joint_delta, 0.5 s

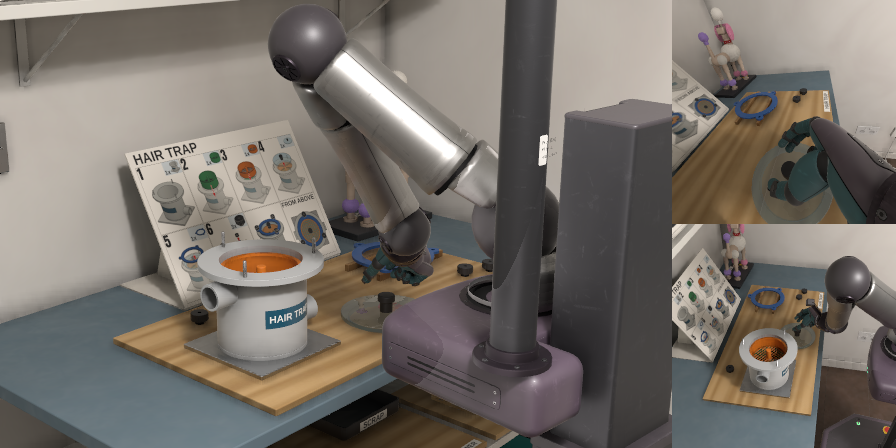R joints -40 51 -47 141 22 -35 99, 443 -133 99, 70 1 -71, 2 -100 0, 47, tips 15 16 124, 23 78 125, 7 78 125, -10 41 66, -22 39 60. Torso joints 729. Base. Camera -712 1014 685, 71 -64 -29, -67 -74 0

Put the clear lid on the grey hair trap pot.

R520535531495521467520499t500500500m500500500r500500499l500500500
